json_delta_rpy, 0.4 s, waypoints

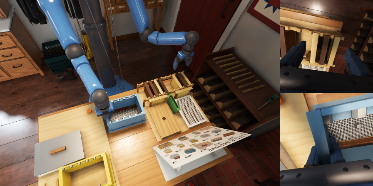R 610 -105 110, 0 1 -100, 5 100 1, 20. L 459 476 204, 0 0 -100, 0 100 0, 94. Base. Camera 1011 -79 921, -51 23 -83, 36 93 4

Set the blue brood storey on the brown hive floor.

{"right": {"position": {"x": 0.0, "y": -1.2, "z": -18.1}, "rotation": {"roll": 0.7, "pitch": 0.1, "yaw": 0.0}, "grip": 0.00}, "left": {"position": {"x": -0.4, "y": -0.1, "z": 0.3}}, "base": {"forward": 0.0, "left": 0.1, "turn_left": 0.0}}
